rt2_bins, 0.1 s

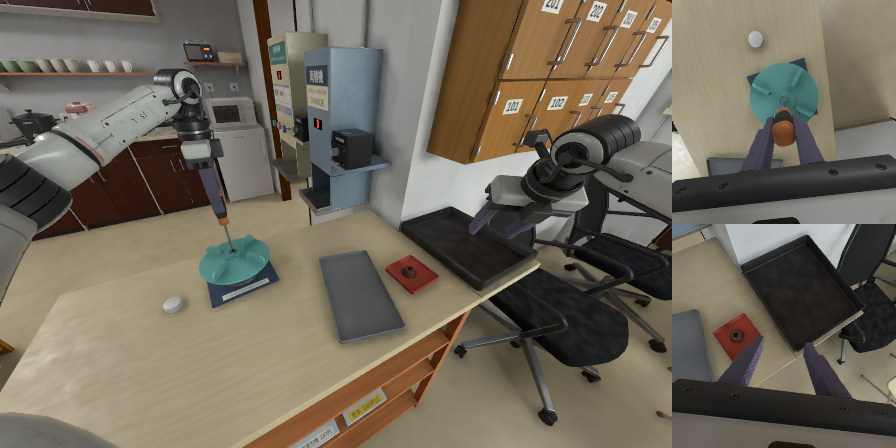R 682 -139 230, 49 8 -87, 16 -99 0, 66. L 506 508 251, 0 0 -100, 70 71 0, 29. Base. Camera 152 34 531, 77 32 -56, 38 -92 0

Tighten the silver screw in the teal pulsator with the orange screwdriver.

0 128 128 128 128 128 128 123 128 128 127 128 128 92 218 128 128 128
